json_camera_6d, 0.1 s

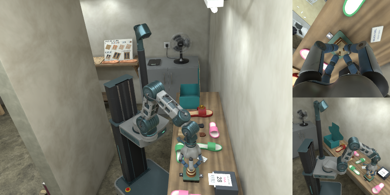R 259 391 1267, 11 86 49, 98 -2 -20, 29, tips 0 -25 157, 25 0 156, 0 23 157, -24 0 157. Base. Camera 1073, -11 -86 -50
{"arm": {"position": [0.259, 0.391, 1.267], "rotation": [0.162, -0.505, 0.848, 0.980, -0.015, -0.196], "gripper": 0.029, "thumb": [0.000, -0.025, 0.157], "index": [0.025, 0.000, 0.156], "middle": [0.000, 0.023, 0.157], "ring": [-0.024, 0.000, 0.157]}, "base": [0.000, 0.000, 0.000]}

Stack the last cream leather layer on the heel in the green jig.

{"arm": {"position": [0.258, 0.384, 1.263], "rotation": [0.162, -0.505, 0.848, 0.980, -0.015, -0.196], "gripper": 0.044, "thumb": [0.000, -0.031, 0.158], "index": [0.031, 0.000, 0.158], "middle": [0.000, 0.032, 0.158], "ring": [-0.031, 0.000, 0.158]}, "base": [0.000, 0.000, 0.000]}
